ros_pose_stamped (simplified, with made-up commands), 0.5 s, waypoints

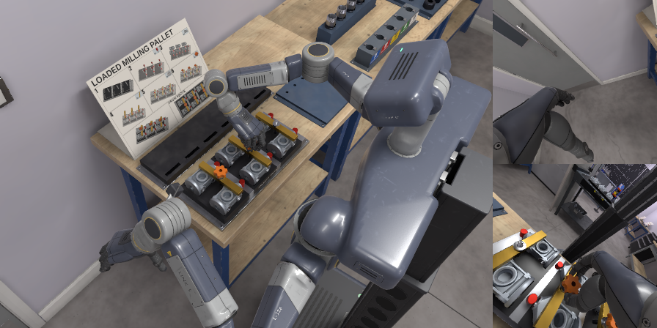R 456 -102 107, 0 0 -100, -100 -6 0, 32, tips 15 22 125, 24 69 126, 6 69 126, -10 41 66, -21 39 60. L 403 439 271, -13 7 -99, -93 -35 10, 96, tips 15 12 123, 21 -106 124, 4 -106 125, -13 -107 122, -28 -104 102. Base. Camera -4 662 1215, 31 -50 -81, -83 -56 3
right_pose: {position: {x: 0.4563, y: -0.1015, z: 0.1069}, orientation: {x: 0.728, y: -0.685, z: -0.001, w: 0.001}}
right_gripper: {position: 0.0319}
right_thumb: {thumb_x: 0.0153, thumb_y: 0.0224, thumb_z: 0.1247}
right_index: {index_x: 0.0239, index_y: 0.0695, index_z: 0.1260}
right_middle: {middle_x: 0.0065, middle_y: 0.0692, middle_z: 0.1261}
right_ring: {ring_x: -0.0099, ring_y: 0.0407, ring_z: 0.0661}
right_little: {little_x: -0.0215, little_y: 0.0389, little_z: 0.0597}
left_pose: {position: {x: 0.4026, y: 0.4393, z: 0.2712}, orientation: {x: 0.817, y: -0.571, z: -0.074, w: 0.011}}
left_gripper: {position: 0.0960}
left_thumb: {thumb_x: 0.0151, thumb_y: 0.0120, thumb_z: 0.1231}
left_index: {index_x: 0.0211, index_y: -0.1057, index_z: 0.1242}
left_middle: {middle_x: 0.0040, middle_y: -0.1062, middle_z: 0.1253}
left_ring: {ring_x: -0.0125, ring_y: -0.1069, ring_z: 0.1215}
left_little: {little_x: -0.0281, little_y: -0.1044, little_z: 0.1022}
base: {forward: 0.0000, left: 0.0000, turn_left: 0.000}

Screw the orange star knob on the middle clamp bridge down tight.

right_pose: {position: {x: 0.4566, y: -0.1019, z: 0.1059}, orientation: {x: 0.497, y: -0.868, z: 0.003, w: -0.001}}
right_gripper: {position: 0.0143}
right_thumb: {thumb_x: 0.0162, thumb_y: 0.0415, thumb_z: 0.1197}
right_index: {index_x: 0.0230, index_y: 0.0596, index_z: 0.1228}
right_middle: {middle_x: 0.0055, middle_y: 0.0594, middle_z: 0.1223}
right_ring: {ring_x: -0.0099, ring_y: 0.0406, ring_z: 0.0620}
right_little: {little_x: -0.0204, little_y: 0.0395, little_z: 0.0558}
left_pose: {position: {x: 0.4029, y: 0.4391, z: 0.2712}, orientation: {x: 0.817, y: -0.571, z: -0.075, w: 0.011}}
base: {forward: 0.0001, left: 0.0001, turn_left: 0.000}
